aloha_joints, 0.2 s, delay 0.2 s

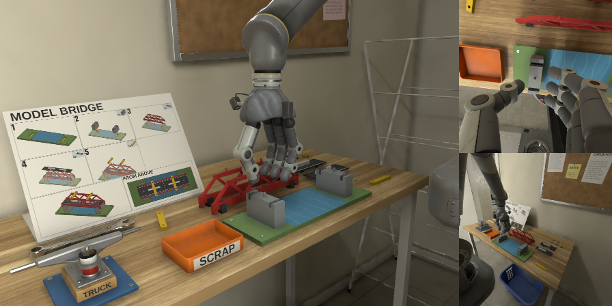R joints -12 15 18 119 -16 52 108, 458 225 124, 1 6 -100, -1 -100 -6, 39, tips 0 -32 175, 30 30 178, 0 30 178, -30 30 178. Torso joints 793. Camera -58 759 370, 73 -63 -27, -66 -75 -4
[-0.207, 0.267, 0.311, 2.078, -0.286, 0.902, 1.888, 0.26, 0.000, -0.032, 0.175, 0.030, 0.030, 0.178, 0.000, 0.030, 0.178, -0.030, 0.030, 0.178, 0.793]

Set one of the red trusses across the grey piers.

[-0.138, 0.275, 0.339, 1.984, -0.380, 1.046, 1.450, 0.26, 0.000, -0.032, 0.175, 0.030, 0.030, 0.178, 0.000, 0.031, 0.178, -0.030, 0.030, 0.178, 0.793]
